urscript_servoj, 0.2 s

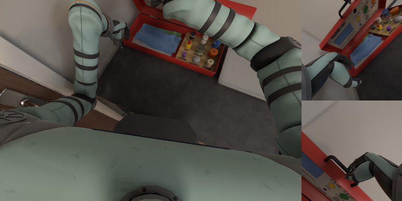R joints 74 26 -56 97 34 -120 119, 624 -51 272, 62 -18 -76, 73 -22 65, 4, tips 13 29 105, 17 46 104, 3 46 105. L joints 30 15 -3 124 67 -130 54, 480 181 151, 5 -1 -100, -96 28 -5, 38, tips 13 -14 104, 18 -65 105, 3 -64 105. Torso joints 252. Base. Head 8 66. Camera 112 9 548, 29 6 -96, 14 -99 -2
servoj([1.2890, 0.4597, -0.9813, 1.6871, 0.5938, -2.0960, 2.0732]) # right
rq_move(241) # right
set_thumb([0.013, 0.029, 0.105]) # right
set_index([0.017, 0.046, 0.104]) # right
set_middle([0.003, 0.046, 0.105]) # right
servoj([0.5210, 0.2594, -0.0438, 2.1712, 1.1633, -2.2741, 0.9448]) # left
rq_move(133) # left
set_thumb([0.013, -0.014, 0.104]) # left
set_index([0.018, -0.065, 0.105]) # left
set_middle([0.003, -0.064, 0.105]) # left
set_torso([0.252])
set_base([0.000, 0.000, 0.0000])
set_head([0.1398, 1.1516])

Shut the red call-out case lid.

servoj([1.2767, 0.4521, -0.9746, 1.7062, 0.5906, -2.1233, 2.0820]) # right
rq_move(255) # right
set_thumb([0.013, 0.045, 0.099]) # right
set_index([0.017, 0.040, 0.102]) # right
set_middle([0.004, 0.043, 0.103]) # right
servoj([0.5185, 0.2594, -0.0440, 2.1748, 1.1633, -2.2747, 0.9453]) # left
rq_move(134) # left
set_base([0.000, 0.000, 0.0001])
